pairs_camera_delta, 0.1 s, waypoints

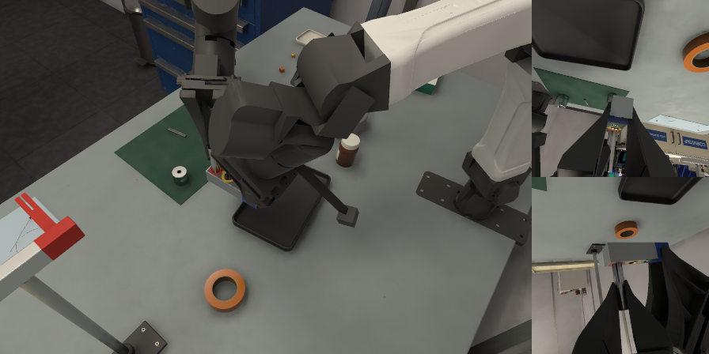R -76 -36 530, -5 100 -4, 100 5 -4, 12. L -15 26 533, -48 22 85, -57 66 -49, 24. Camera 559, 2 -61 -80

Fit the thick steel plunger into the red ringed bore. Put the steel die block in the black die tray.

R: rotation rx=-0.5 ry=-0.5 rz=+0.4 grip=-9 | L: position x=+0 y=+1 z=+0 rotation rx=-0.6 ry=+0.3 rz=+0.0 grip=-10
